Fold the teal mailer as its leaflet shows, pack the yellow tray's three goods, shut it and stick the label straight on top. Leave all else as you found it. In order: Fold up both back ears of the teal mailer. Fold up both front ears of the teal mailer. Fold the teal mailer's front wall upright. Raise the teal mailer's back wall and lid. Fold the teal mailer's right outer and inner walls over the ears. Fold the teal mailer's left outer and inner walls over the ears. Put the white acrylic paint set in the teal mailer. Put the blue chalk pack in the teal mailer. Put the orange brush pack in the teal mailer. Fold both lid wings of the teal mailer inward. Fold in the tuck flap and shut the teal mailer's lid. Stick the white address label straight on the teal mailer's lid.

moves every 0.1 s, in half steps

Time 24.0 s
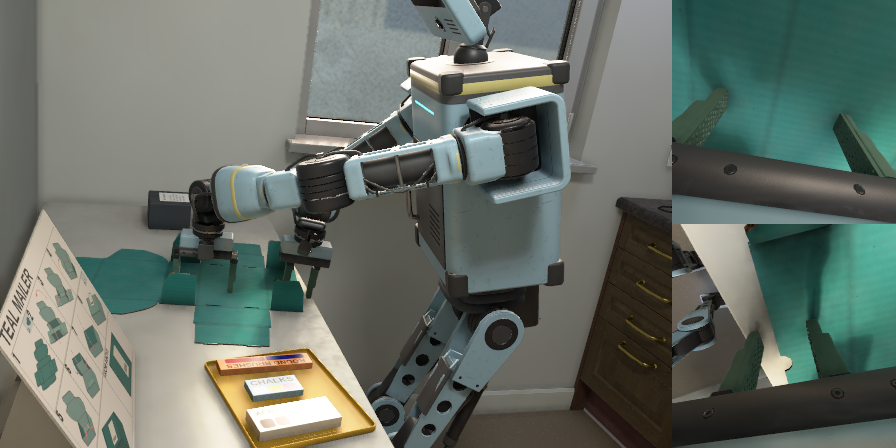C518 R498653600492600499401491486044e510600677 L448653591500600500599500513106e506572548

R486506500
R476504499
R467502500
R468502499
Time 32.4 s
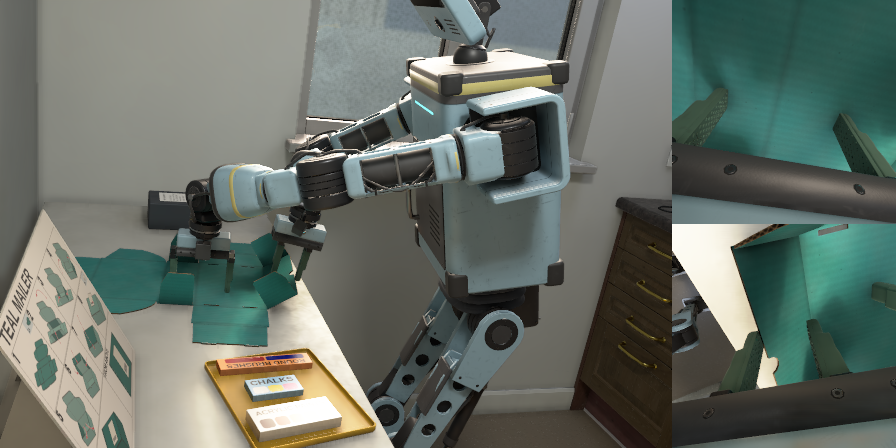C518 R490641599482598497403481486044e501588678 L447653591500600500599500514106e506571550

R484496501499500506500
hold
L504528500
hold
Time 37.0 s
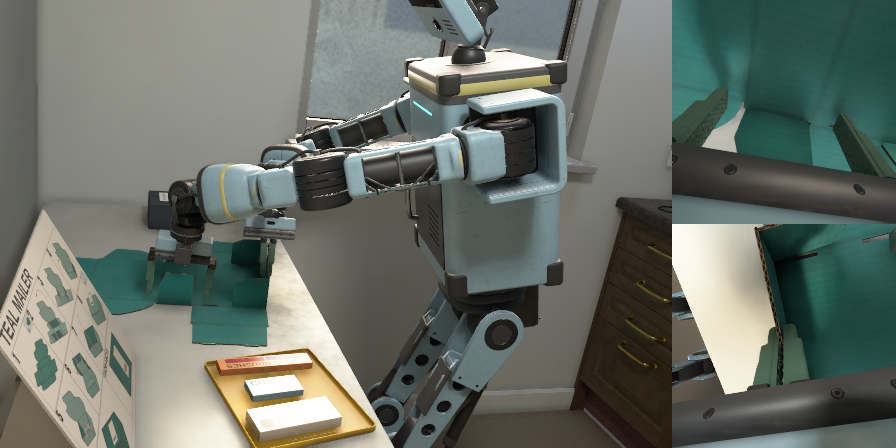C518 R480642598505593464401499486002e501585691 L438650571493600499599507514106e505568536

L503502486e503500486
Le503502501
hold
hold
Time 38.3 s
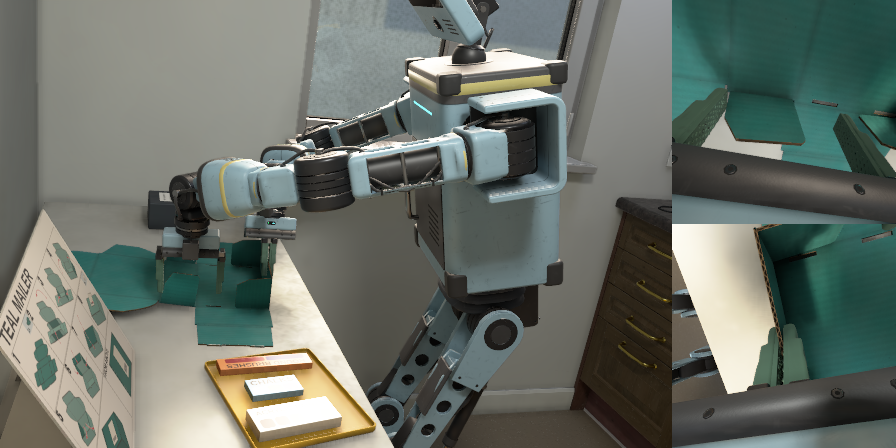C518 R481642598507593464401501483002e501585691 L445644570503600501599497516107e505566530

L535474506
L540478507
L546484508e505482471
L549490509500502493491
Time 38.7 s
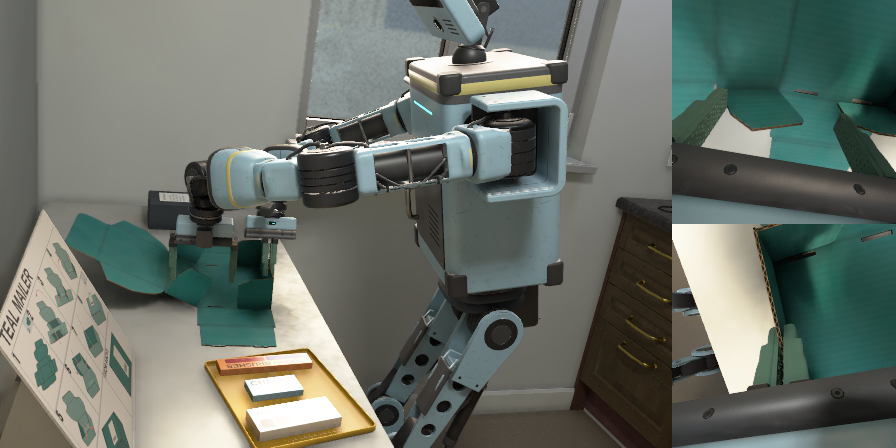C518 R481642598508593465402502483002e501585690 L452638570502600501599498516107e507561522

L548494507
L549504506500500493490
L547512506
L545518504
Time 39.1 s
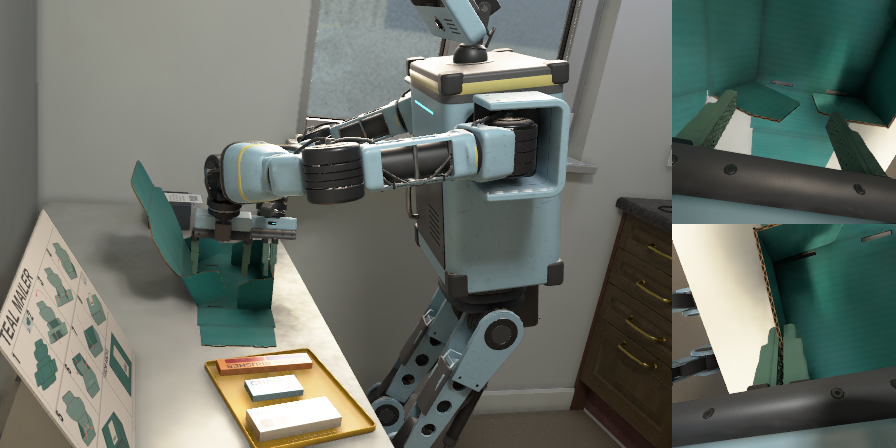C518 R481642598507593465402501483002e501584690 L459634572501600500599499515090e508559516

L544524502
L536524501
L521522499
hold
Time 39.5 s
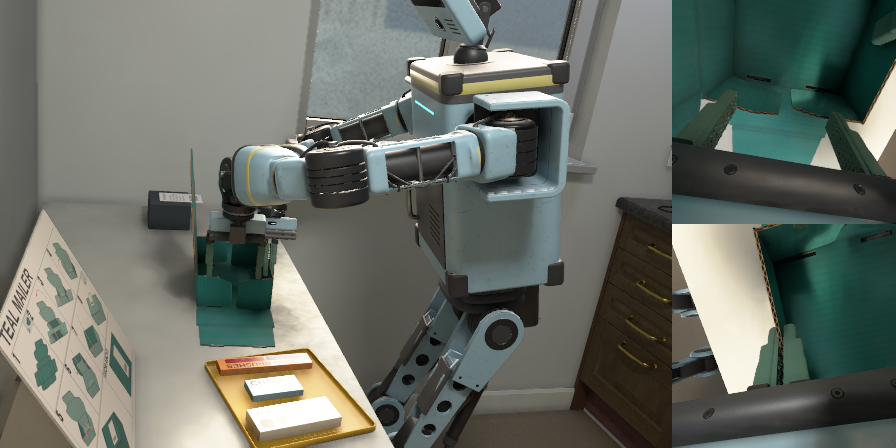C518 R481642598507593464401501483002e501585690 L466635573502600500599498515090e509559513

hold
L508518497
L513518499
L509522499499496498500
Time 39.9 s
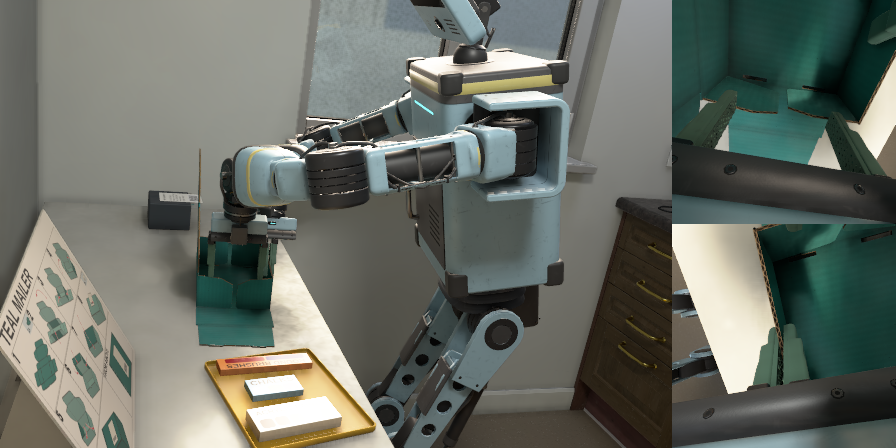C518 R481642598506593464401501483002e501585690 L468636573502600500599498515090e510560513

L504526500499492503500
L503524498501494502500
R492508503501506502528
L504524500499498498500
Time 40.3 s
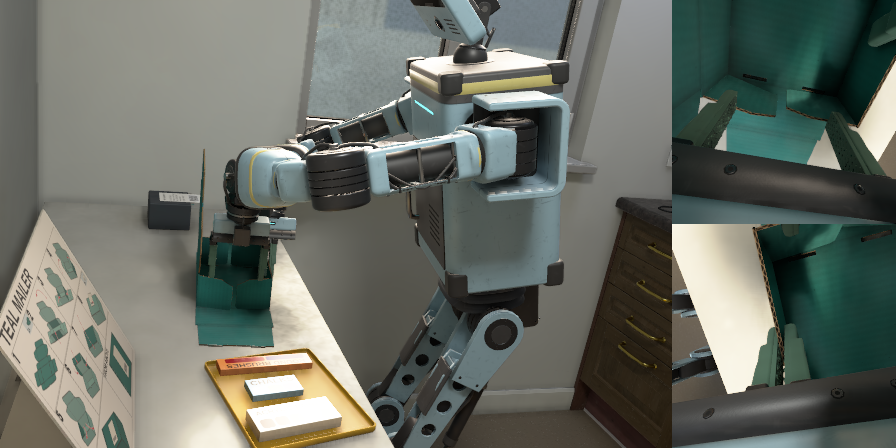C518 R481642598507593465401501484004e501585690 L468636573499600500598501518089e510560512

R497504499
hold
hold
hold
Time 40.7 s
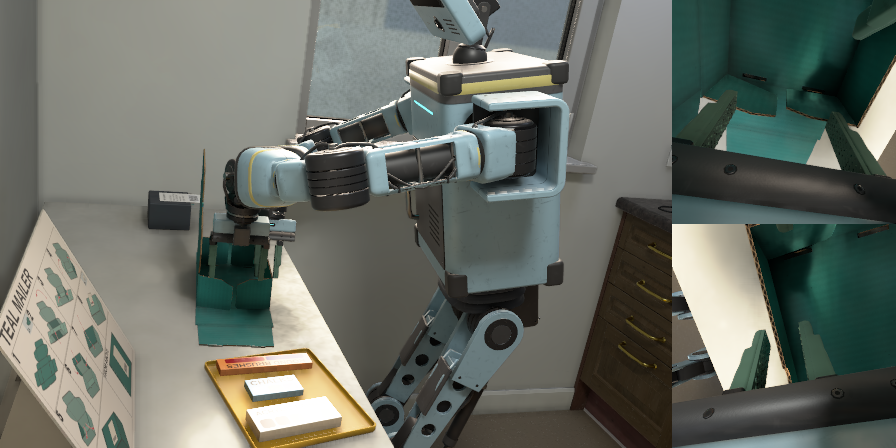C518 R480643599505593465401500486030e501585690 L468636573500600500598500518089e510560513

R498498501
R498490501
R497478502500502500528
R495454515504514500500
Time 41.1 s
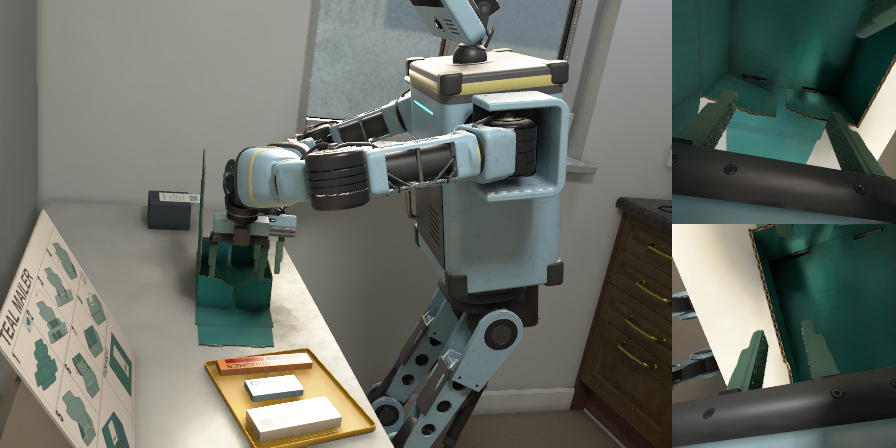C518 R480639599504594465401500488042e501584691 L468636573500600500598500518089e510560513

R493438533507526500537e488466529
R485454550509530499500
R480480561509532496500
R476494566509534496500
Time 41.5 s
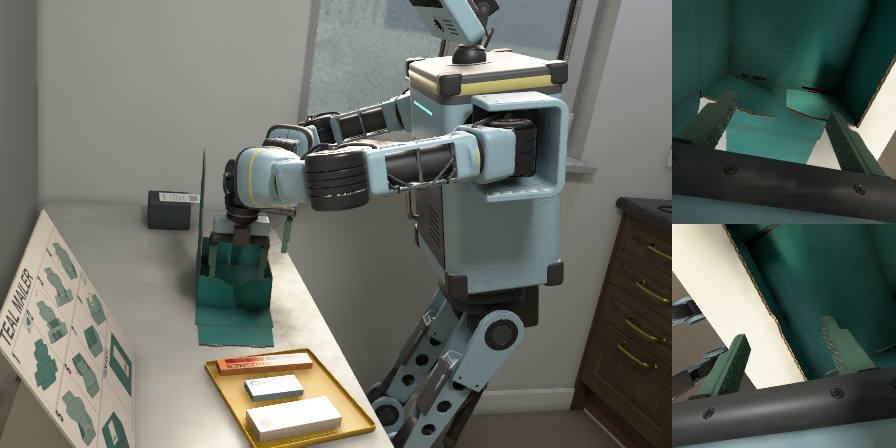C518 R477631611497596471401501512072e500578699 L468636573500600500598500518089e510560512

R475500568508532497500
R475502571509532496500
R473500570509532496500
R475500568509532496500
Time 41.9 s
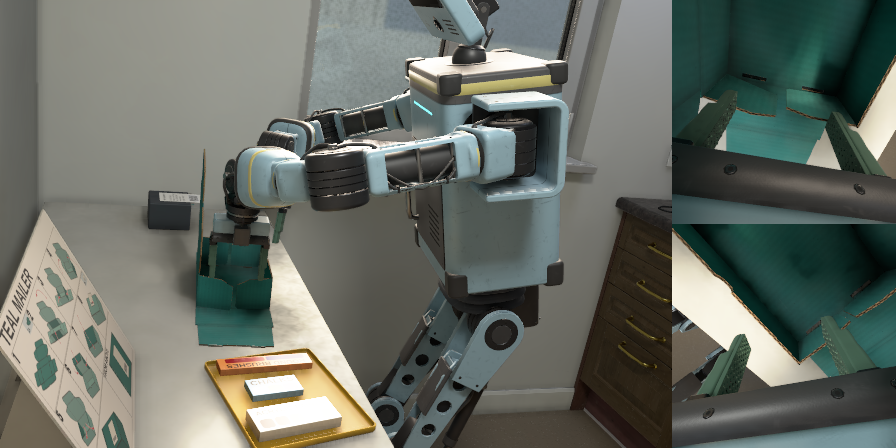C518 R472630625494597478406501534072e503576708 L468636573500600500598500518089e510560512

R477502567509532496500
R476504563508532497500
R473508558508530497500e512488526
R471516552506532494500e509490518
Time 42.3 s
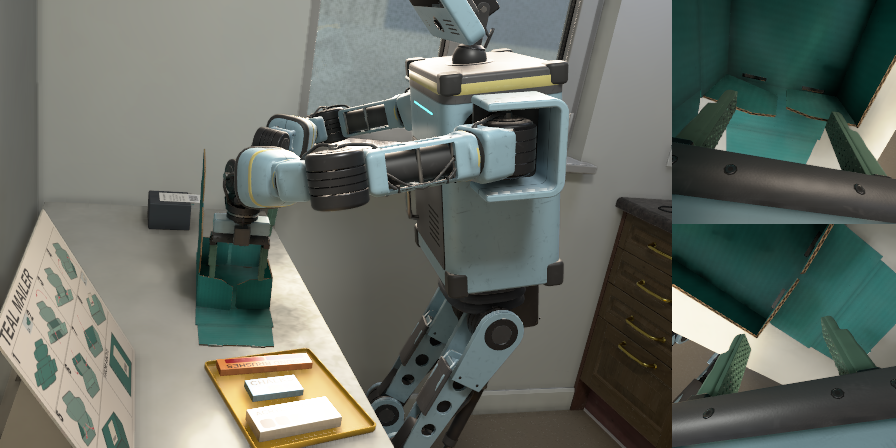C518 R467631639491599485417501555072e507574715 L468636573500600500598500518089e510560512

R470520546505534492500
R469526541505534492500
R467530538503532493500
R468532535500532493500
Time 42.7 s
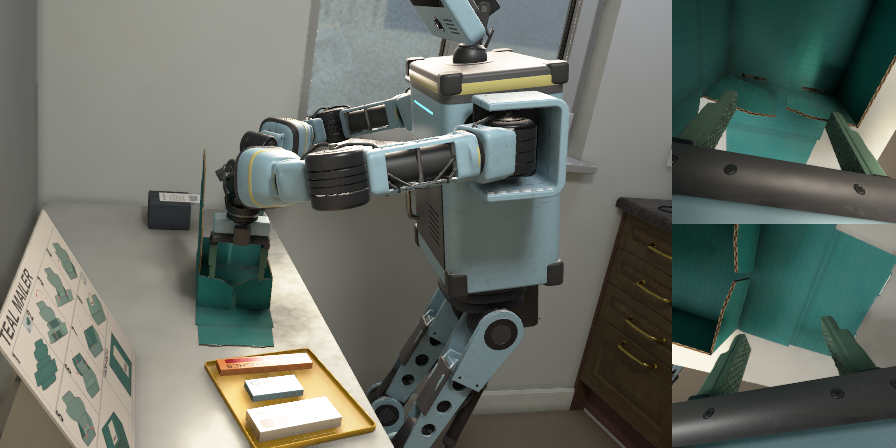C518 R460637649494599490436504577072e508575717 L468636573500600500598500518089e510560513

R467530533500534493500
R467530533502534492500
R468530532502532492500
R468530532503532493500
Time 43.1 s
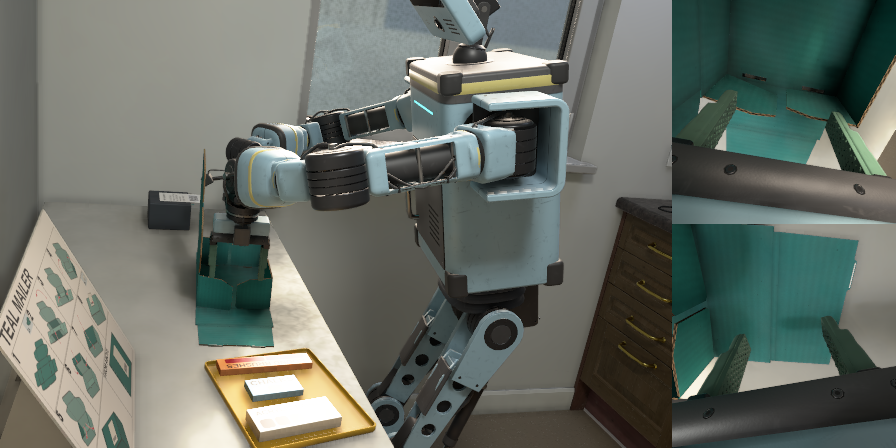C518 R453644657498600492458507591072e508577715 L468636573500600500598500518089e510560513

R466530532503532493500
R467530533502532492500
R470532531501530494500
R480532517501518497500
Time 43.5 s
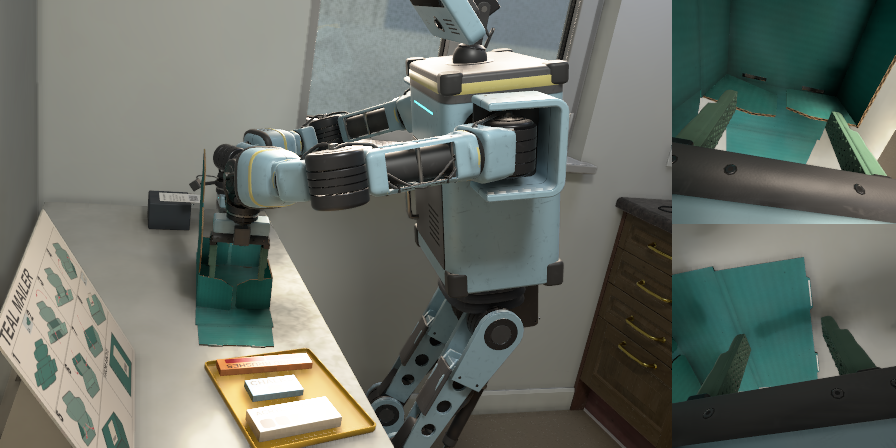C518 R447650664501600493480507598072e507579712 L468636573500600500598500518089e510560513

R492530505
R497520499
R500514500500500500500
L503524501
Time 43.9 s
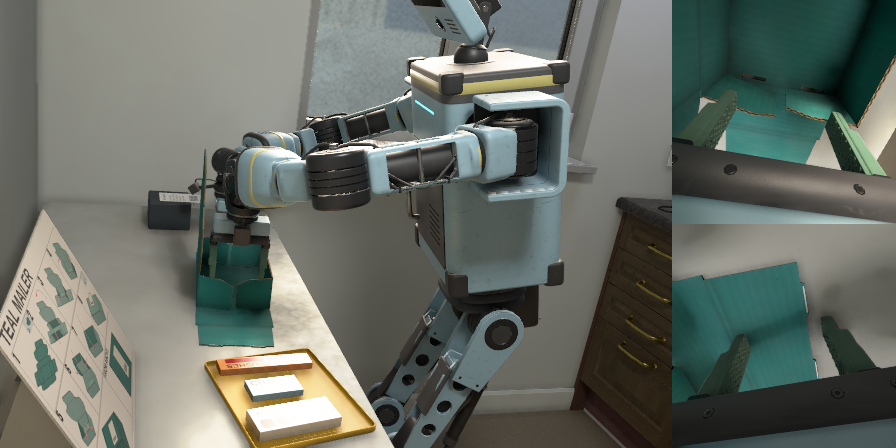C518 R447652664501600494482506598072e507580710 L468636573500600500598500518089e510560513

hold
R501512497
R503508491
R507504481
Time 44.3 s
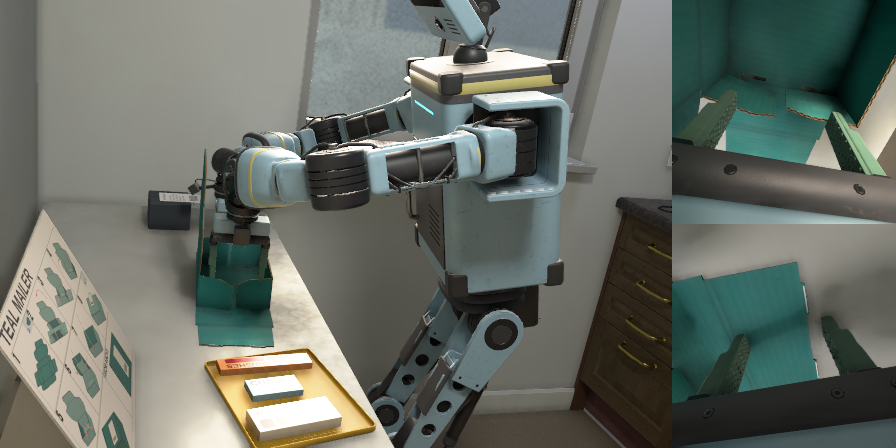C518 R447652664501600495482505598072e507580710 L468636573500600500598500518089e510560513

R509504473
R507504474
R504504481
hold
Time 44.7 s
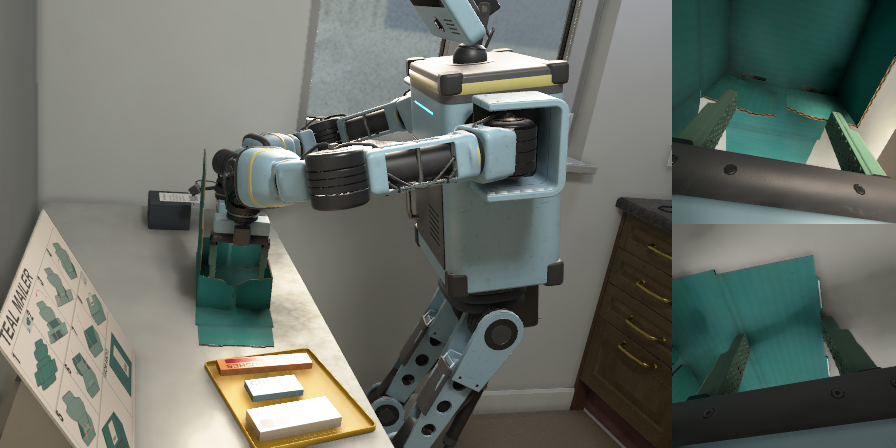C518 R448652661501600495482505598072e506581709 L468636573500600500598500518089e510560513

R501500490
R501498490
R501492490494500499500
R501486490492500498500
R502478489489498498500e501488513
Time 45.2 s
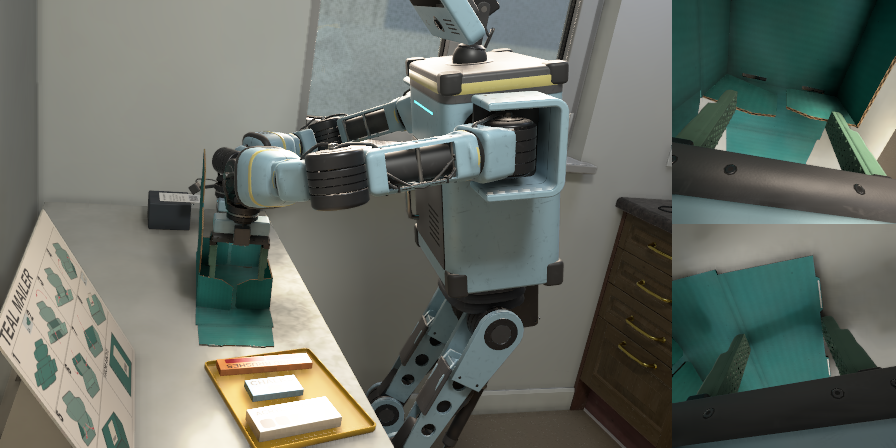C518 R448651661501600493482507598072e507580710 L468636573500600499598500518089e510560513

R502474489484498498500
R502468484478498495500
R502460482472498494500
R504454473468498495500
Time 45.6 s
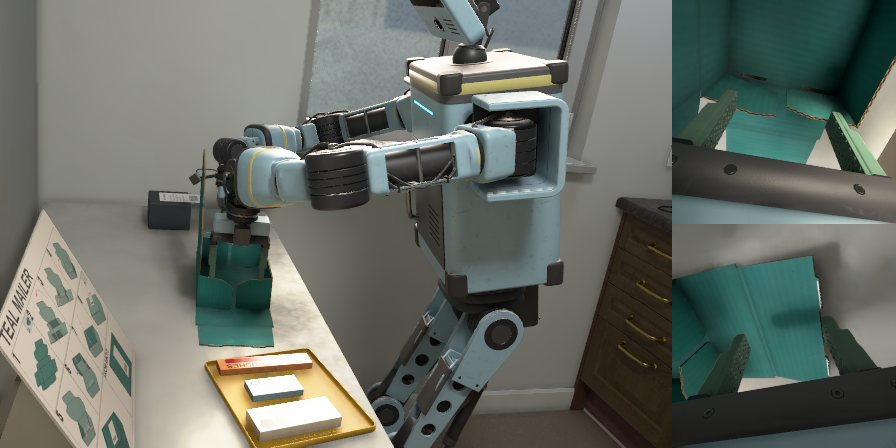C518 R448643660504598479482521596072e508578714 L468636573500600499598500518089e510560513

R508450464467500493500
R508452454467500493500
R512458445467498493500
R514472434470498493500
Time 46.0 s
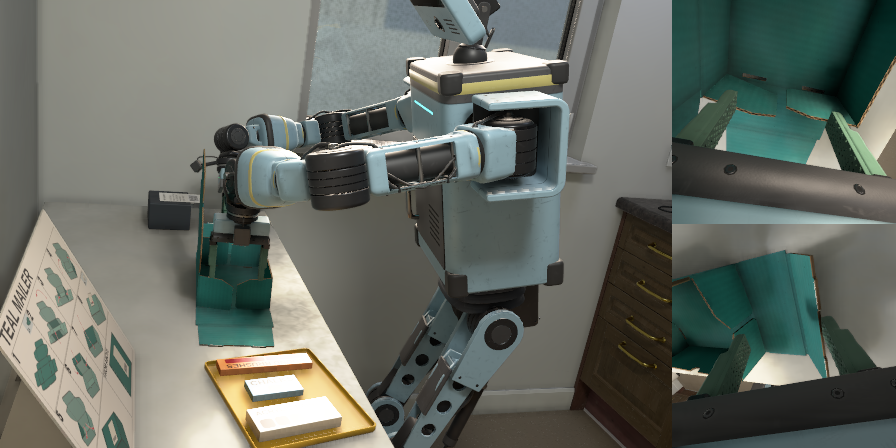C518 R449634654507592460484540590072e509578717 L468636573500600499598500518089e510560513

R516488428475498495500
R516510428
R514532434e492520472
R511550443e493522471
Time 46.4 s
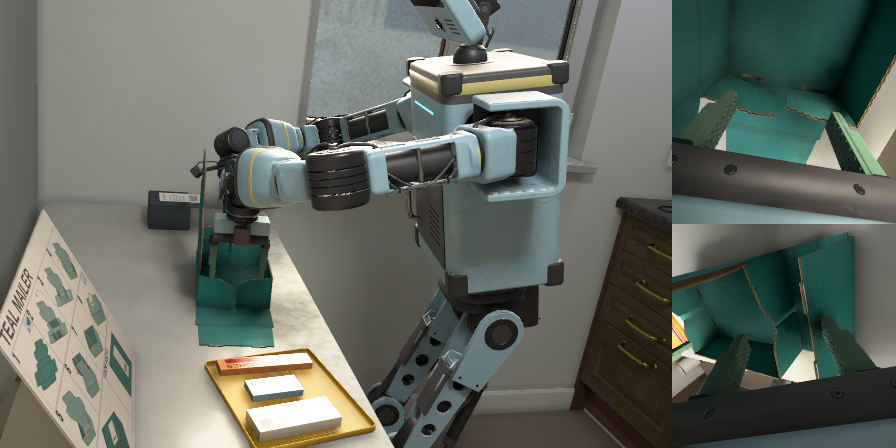C518 R452631640510586449485552584072e508581712 L468636573500600500598500518089e510560513

R506550453
R505556468
R504550483
R500504514500500500500
